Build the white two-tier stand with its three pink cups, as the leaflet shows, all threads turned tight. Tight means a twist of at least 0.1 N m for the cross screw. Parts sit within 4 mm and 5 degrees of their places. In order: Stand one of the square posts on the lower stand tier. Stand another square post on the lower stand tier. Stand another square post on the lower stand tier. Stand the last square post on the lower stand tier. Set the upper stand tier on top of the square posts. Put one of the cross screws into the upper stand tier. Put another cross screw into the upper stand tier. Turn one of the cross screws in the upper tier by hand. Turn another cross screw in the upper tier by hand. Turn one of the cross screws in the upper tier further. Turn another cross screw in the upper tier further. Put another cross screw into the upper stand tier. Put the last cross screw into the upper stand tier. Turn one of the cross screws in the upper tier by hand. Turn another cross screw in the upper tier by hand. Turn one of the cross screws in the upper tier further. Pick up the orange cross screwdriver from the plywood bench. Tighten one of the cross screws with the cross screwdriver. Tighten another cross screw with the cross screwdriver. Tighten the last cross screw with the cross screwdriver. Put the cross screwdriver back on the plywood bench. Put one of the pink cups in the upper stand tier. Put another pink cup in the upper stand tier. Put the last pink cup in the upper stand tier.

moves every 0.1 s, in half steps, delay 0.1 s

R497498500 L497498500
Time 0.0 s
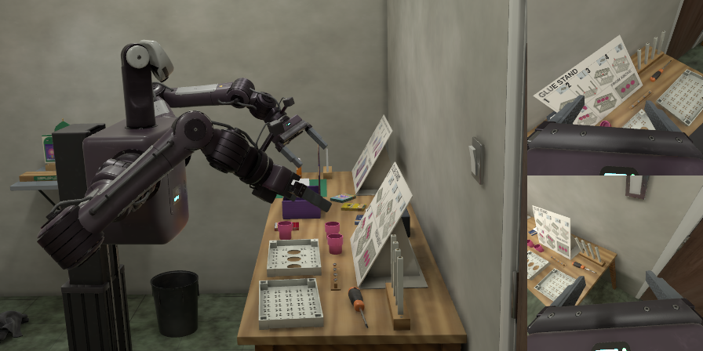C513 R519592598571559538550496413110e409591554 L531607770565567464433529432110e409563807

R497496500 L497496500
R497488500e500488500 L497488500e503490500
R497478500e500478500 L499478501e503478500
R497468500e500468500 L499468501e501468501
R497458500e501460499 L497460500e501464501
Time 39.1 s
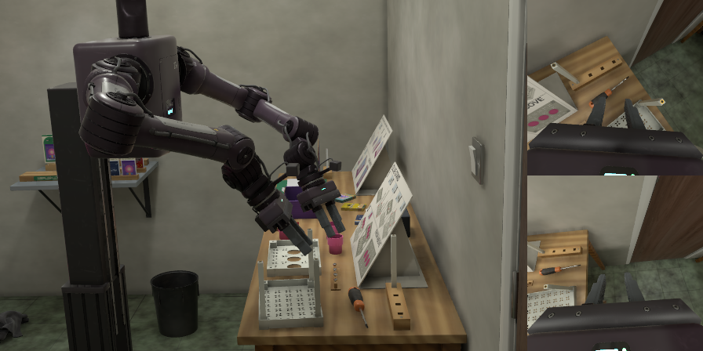C513 R517622611560579494491500400033e432541555 L539640686538586467434500425033e487567780

L594510544496450490500
L590510542495452488500
L586510541495456488500
L571508533495464488500
L547504522496474490500
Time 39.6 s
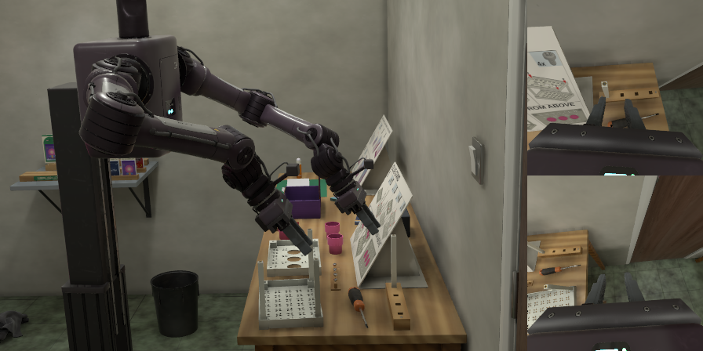C513 R517622611560579494491500400033e432541555 L568643699557582489479501402033e490570773

L525502512497486494500
hold
hold
hold
hold
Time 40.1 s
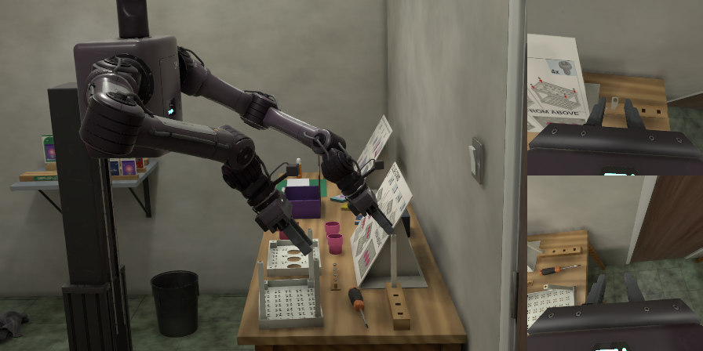C513 R517622611560579494491500400033e431541555 L575644702561579495492499400033e491571771

L501506501
L504516502501500499500
L507524499
L507528499
L508528500
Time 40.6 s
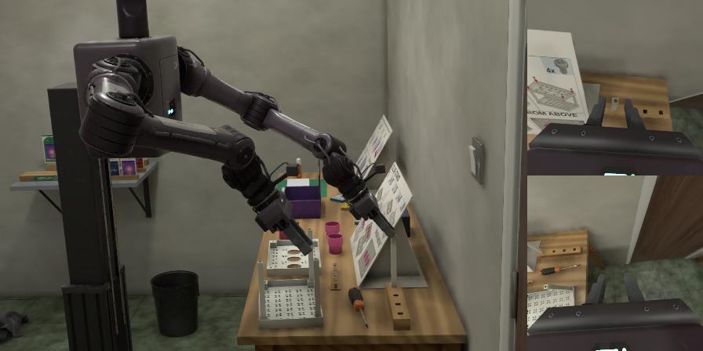C513 R517622611560579494491500400033e431541555 L577647702562579495492500400033e491572769

L508528500
L504524502
L503516503
L501508501
hold
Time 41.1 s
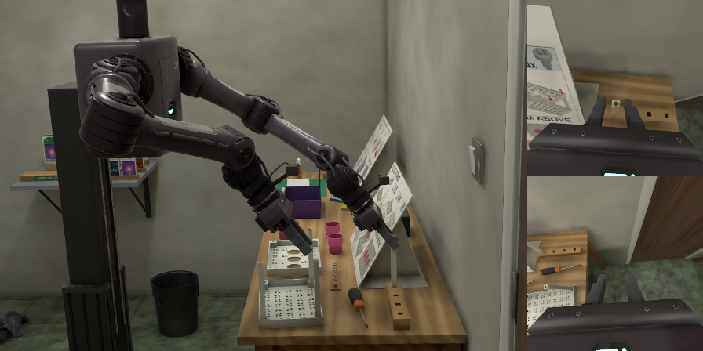C513 R517622611560579494491500400033e431541555 L579654701562579495492500400033e492573766

hold
L497498503500500500466
hold
hold
hold
hold
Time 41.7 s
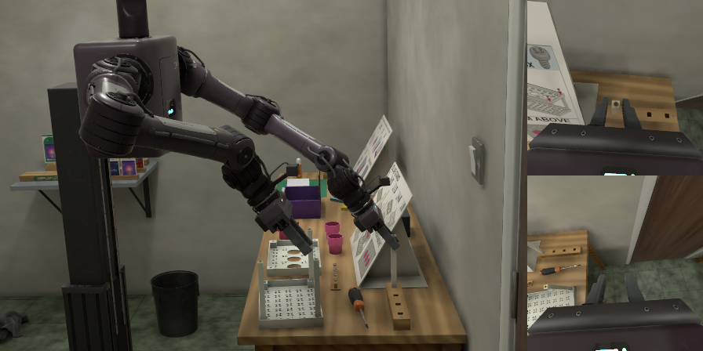C513 R517622611560579494491500400033e431541555 L579655701562579495492500400018e492574765

hold
L499496501
L499486501
L499472501
L496454501
L491444502
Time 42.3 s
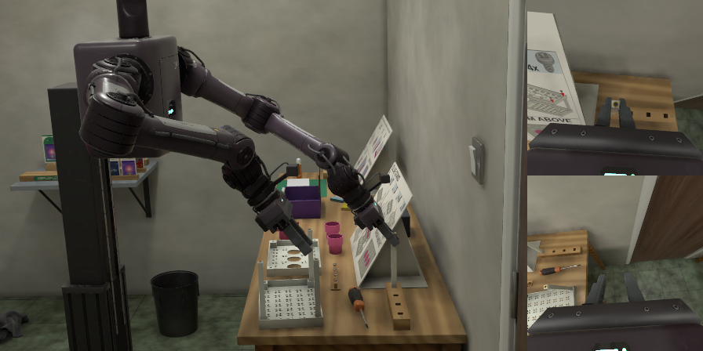C513 R517622611560579494491500400033e431541555 L579653701562579495492500400012e492573766

L476454506
L456474508
L431488514500498500500
L413492517
L404494520
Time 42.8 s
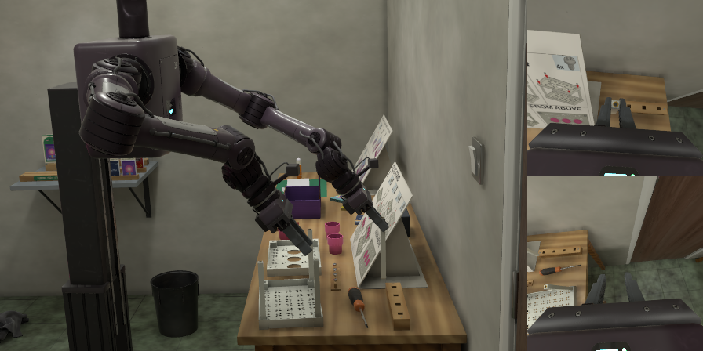C513 R517622611560579494491500400033e431541555 L572643702562579495492500400012e489571775

L403494518500498500500
L404494517
L404496517
L410496517501498501500
L419496515
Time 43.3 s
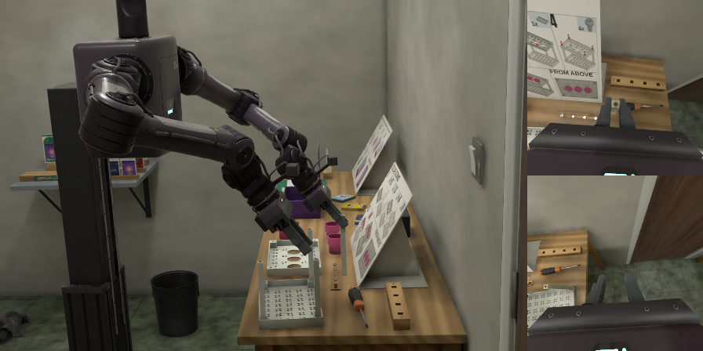C513 R517622611560579494491500400033e432541555 L547641707562578496493500400012e479570788

L439496510
L461498508
L483500505
hold
hold
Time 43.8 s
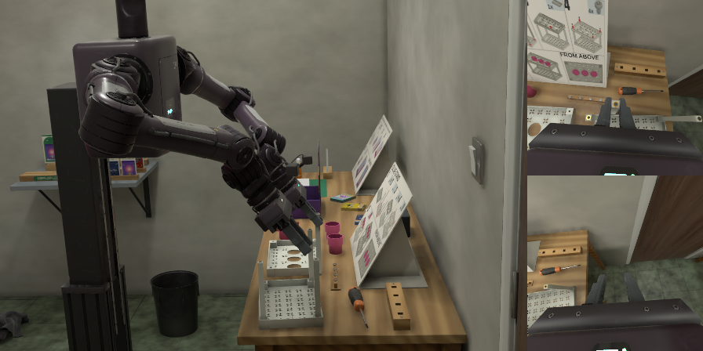C513 R517622611560579494491500400033e432541555 L530640710561579497494501400012e474568793

L500498500
B499500500
B491500502
B477501506
B462502509
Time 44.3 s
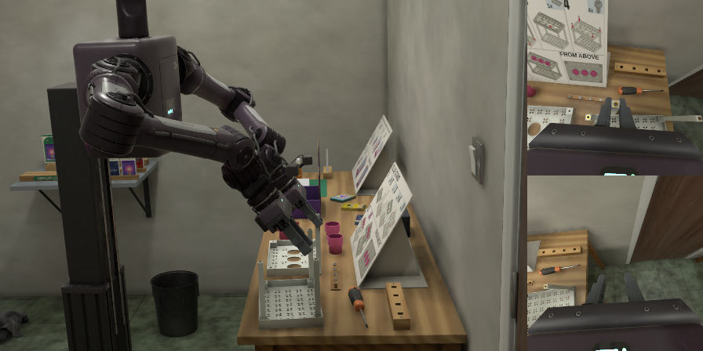C513 R517622611560580494491500400033e430541555 L530640710561579497494501400012e473568793

B451502511
B446502513
B446502513
B453502511
B465501508
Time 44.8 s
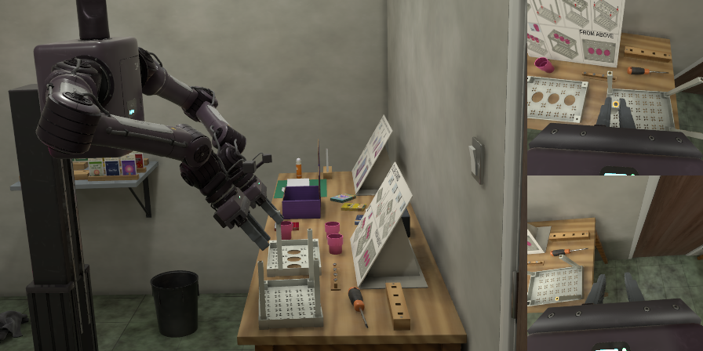C513 R492621621561579497495500400033e410541561 L501639721562578500499501400012e443568800

B481500505
hold
hold
R504502499
hold
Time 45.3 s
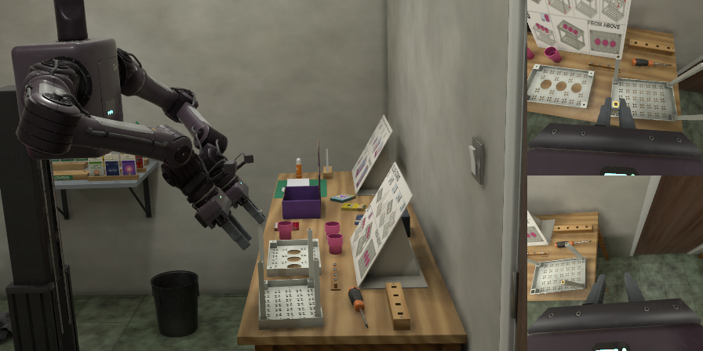C513 R486622623561579498497500400033e404541563 L492640723562579501500501400012e431568802

hold
hold
hold
hold
hold
